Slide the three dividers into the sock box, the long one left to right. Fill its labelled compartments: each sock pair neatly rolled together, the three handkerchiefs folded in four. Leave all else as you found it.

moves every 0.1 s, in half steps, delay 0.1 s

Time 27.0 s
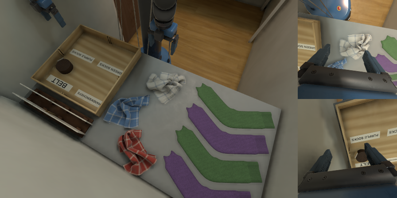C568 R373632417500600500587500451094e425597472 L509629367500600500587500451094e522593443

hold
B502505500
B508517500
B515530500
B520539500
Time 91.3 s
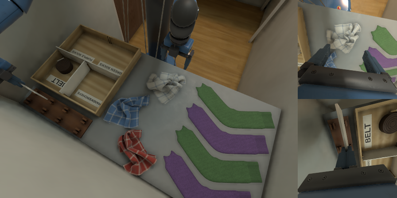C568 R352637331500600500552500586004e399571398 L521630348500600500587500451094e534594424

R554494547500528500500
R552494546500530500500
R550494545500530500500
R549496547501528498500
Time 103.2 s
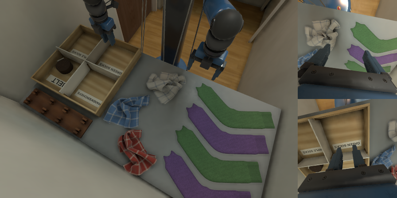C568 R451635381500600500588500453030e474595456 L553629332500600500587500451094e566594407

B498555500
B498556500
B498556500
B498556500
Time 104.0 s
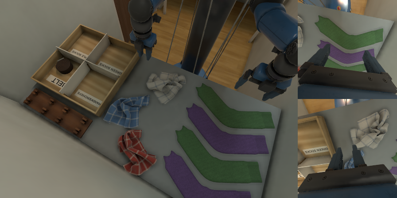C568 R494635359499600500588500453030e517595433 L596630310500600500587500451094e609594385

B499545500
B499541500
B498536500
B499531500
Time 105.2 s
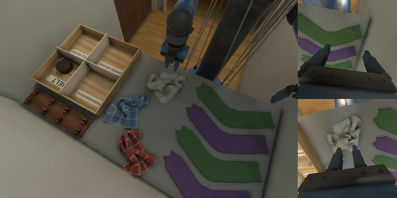C568 R518635346500600500588500453030e542595421 L621629297500600500587500451094e633594372

hold
hold
R500508500e500510500 L500510500e500510500
R500524500e500524500 L500524500e500524500
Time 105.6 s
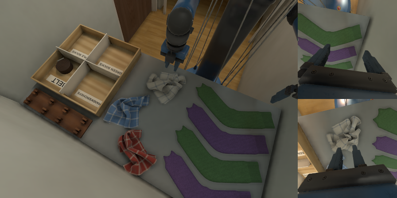C568 R519636346499600500588500453030e542596421 L621630297500600500587500451094e634594372

R499538502e500536500 L499536502e500536500
R500538500e500540500 L500536500e500540500
R500528500e500532500 L500528500e501532498
Re500516500 L500512500e501516498
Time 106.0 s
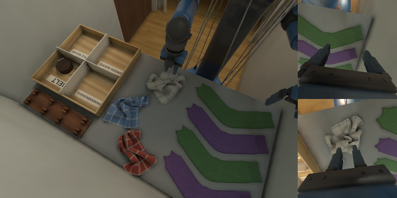C568 R519644346500600500588500453030e542603421 L621638297500600500587500451094e633602372

R500502500
L500500500
hold
hold
R525506493500512500500 L498508499500494500491
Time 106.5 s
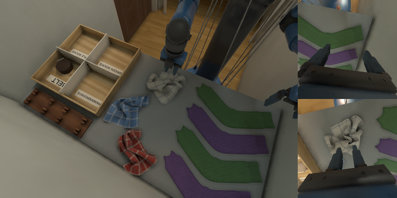C568 R519644346500600500588500453030e542604421 L621638297500600500587500451094e633603372

R549512487500524500503 L497516498500488500482
R556512486500528500500 L495518497500486500500
R555512485500528500505 L494518499500488500473
R556514484499528497500 L494518499500488500500
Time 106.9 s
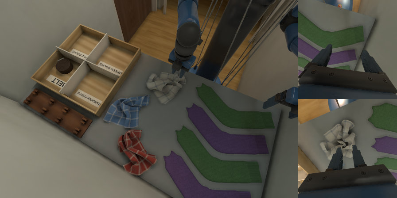C568 R530647343499600500578501437035e537604421 L620642296500600500591500459070e634602373

R557514485499528497500 L494518499500486500488
R556512486500528500500 L495518497500486500500
R556512484500528500503 L497518498500486500491
R556512484499528497500 L497518498500488500500
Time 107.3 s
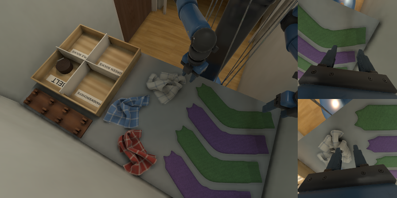C568 R542650340499600500563501422038e533605418 L619646296500600500595500469049e635602373

R557512485499528497500 L494518499500488500491
R557512485499528497500 L494518499500486500500
R552512486500526500500 L495516497500488500500
R530508492500516500500 L497510498499492502500
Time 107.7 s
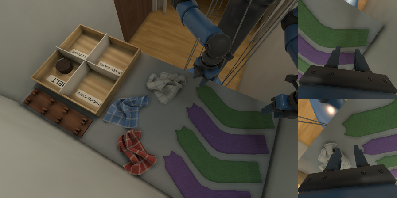C568 R554653337499600500545500411038e531606412 L617650296500600500598500479040e635602372

R511502497499504497503
R500498500499500497500 L502500501500500500500
hold
hold
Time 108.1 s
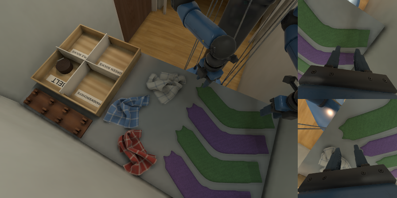C568 R556653336500600500543500410038e531606412 L617651296500600500598500480040e635602373

R500500500500500500503
hold
hold
B499500505
B498499519
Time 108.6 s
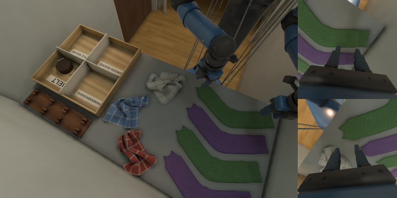C568 R556653336500600500543500410041e531606411 L618651296500600500598500480040e635602373

R502500501 B496497535
B495497544
L499498502 B495497541
B496498528
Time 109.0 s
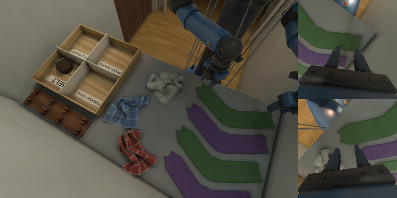C568 R562653335500600500554500416041e529606406 L629650302500600500600500492040e637602380

hold
hold
hold
hold
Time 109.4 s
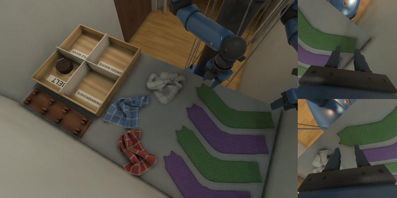C568 R563653335500600500555500417041e528606406 L630650303500600500600500494040e637602382

hold
hold
R507516500 L505520491
R514534496 L511542481
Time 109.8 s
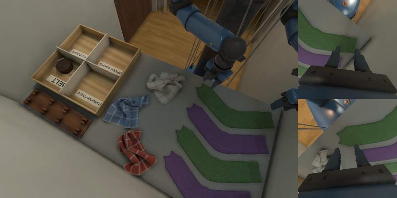C568 R564654335500600500555500417041e528606405 L631652302500600500600500494040e637603381

R515540495 L511548476
R514536496 L510546478
R511534497 L508542486
R505534499 L505538491
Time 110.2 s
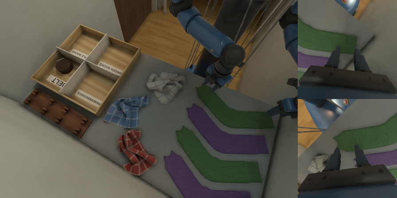C568 R567663334500600500555500417041e529606404 L633663298500600501600500494040e636604378

R502532501 L502534497
R502532501 L500534500
R500530500 L500532500
R500530500 L500530500
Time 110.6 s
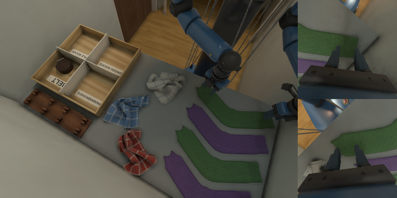C568 R567670334500600500555500417041e529606404 L633670297500600500600500494040e635604377

R500528500 L502528501
R500524500 L502522501
R499514502 L500512500
hold
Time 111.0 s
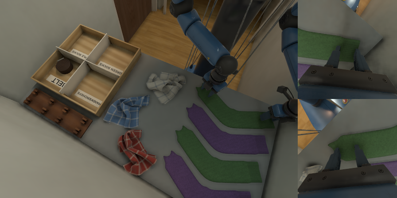C568 R567675334500600500555500417041e529606403 L633675297500600500600500494040e635604376

hold
R500500500
hold
L500502500
R500502500 L500504500
L500504500
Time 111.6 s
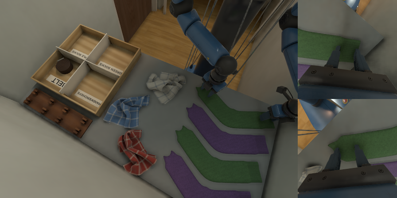C568 R567675334500600500555500417041e529606403 L633676297500600500600500494040e635604376

L500504500
R500500500 L500504500
R500502500
L500502500
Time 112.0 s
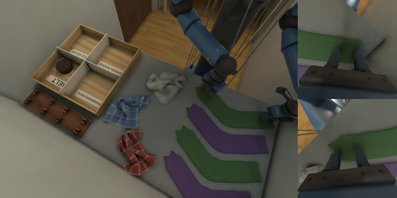C568 R567676334500600500555500417041e529606403 L633677297500600500600500494040e635604376

L500504500
hold
hold
hold
R500506500
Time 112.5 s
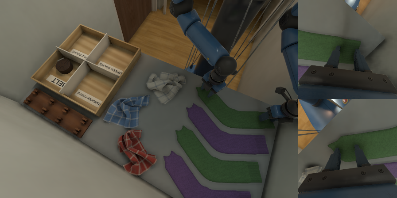C568 R567676334500600500555500417041e529606403 L633677297500600500600500494040e635604376

R500508500 L500502500
hold
R500500500500500500497 L500502500
R500502500
R500504500500500500490 L499504502500500500490
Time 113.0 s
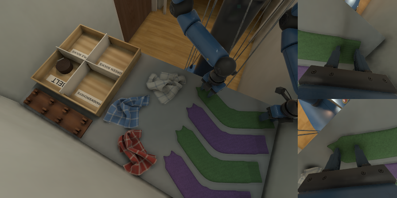C568 R567677334500600500555500417041e529606403 L633677297500600500600500494040e635604376

R502502497 L497504501500500500490
R504502493500500500490 L493502500500500500490
R505502491 L490504501500500500490
R505502491500500500490 L490504501500500500490
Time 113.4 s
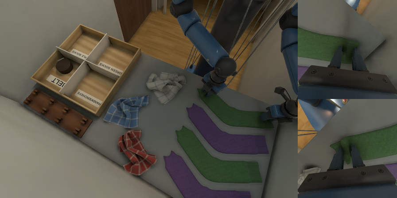C568 R568677333500600500555500417025e530606402 L632677297500600500600500494030e636604376

R507504492 L490504501502500501490
R507502492502500501493 L490504501502500501490
R506502490502500501493 L487504502500500500490
R505504491500500500495 L488504500499500502494
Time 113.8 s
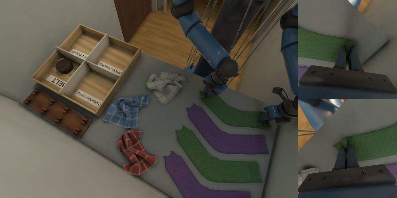C568 R569677331500600500555500417006e531606400 L630677298500600500600500494011e637604376

R504504493 L493504500499500502495
R502502497
hold
hold
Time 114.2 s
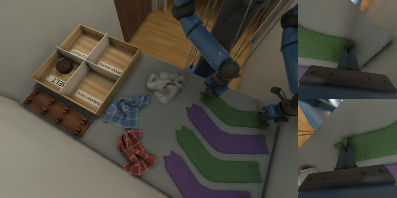C568 R570677330500600500555500417003e531606399 L629677297500600499600500494004e637604376

L499504502502502501500
hold
hold
R498492496 L498494496
R495480493 L495482493
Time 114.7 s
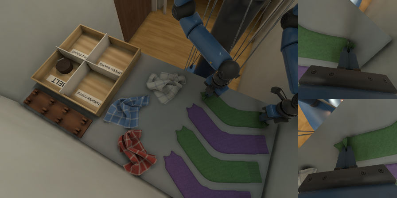C568 R569677330500600500555500417003e531606399 L629677297500600500600500493004e637604376

R494472487 L493472489
R492468486 L493468489
R492468486 L492468486503498499500
R491466483 L491466483
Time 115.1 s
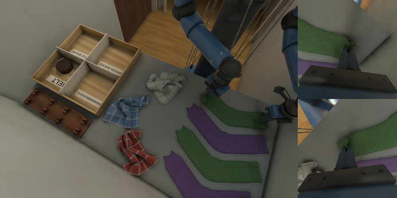C568 R568670327500600500555500417003e532606398 L627670295500600500600500494004e637605373

R490462481 L490464481500500500500
R489458480 L488460477
R486454476 L486454476
R484450472 L486448473
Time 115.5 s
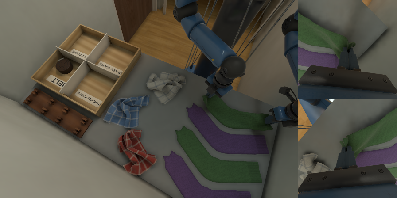C568 R565661322500600500555500417003e533606396 L625661290500600500600500494004e637605369

R485448470 L483448469
R484450468 L482450467
R482454464 L482452467
R480456463 L482456464
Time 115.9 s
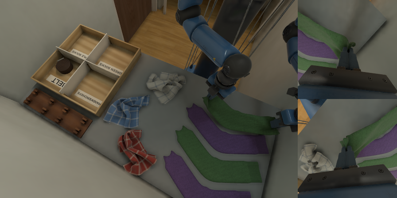C568 R562650315500600500555500417003e536606389 L621650283500600500600500494004e636606360

R480464463 L479464460
R479474460 L479474460
R477482456 L477482459
R476486454 L474486453
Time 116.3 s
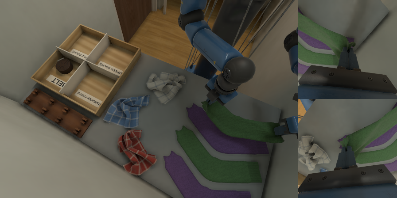C568 R557643306500600500555500417003e538606381 L616644274500600500600500494004e633606349

R472490449 L472490449
R469490445 L469490445
R468492440 L468490440
R468492440 L468492440
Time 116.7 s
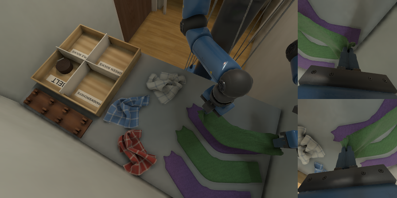C568 R550641294500600500555500417003e538603370 L609641262500600501600500494004e630604336

R468492440 L468494440
R467494442 L468494440
R469496445 L470496444
R473498447 L472496449
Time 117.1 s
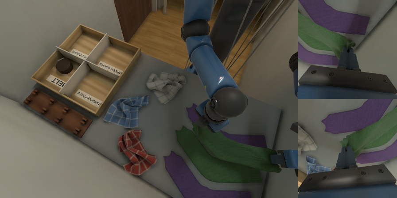C568 R543640281500600500555500417003e537599359 L602641249500600501600500494004e625600323

R473498450 L474498453
R475498455 L474498453
R477498456 L475498455
R477500456 L477498456
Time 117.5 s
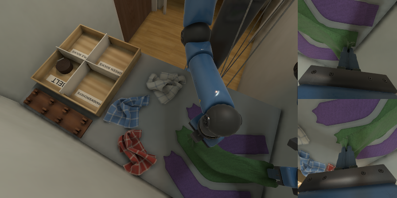C568 R538640270500600500555500417003e535595349 L597640238500600501600500494004e621595313

R476500458 L478500457
R477500459 L477500459
R479500460 L478500462
R480500463 L480500463
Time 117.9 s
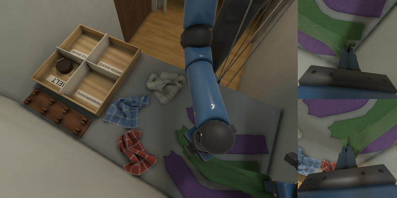C568 R533641261500600500555500417003e534589341 L592641229500600501600500494004e617589304

R480500463 L480500463
R482502464 L480500463
R482502467 L481502466
R483502469 L483502469
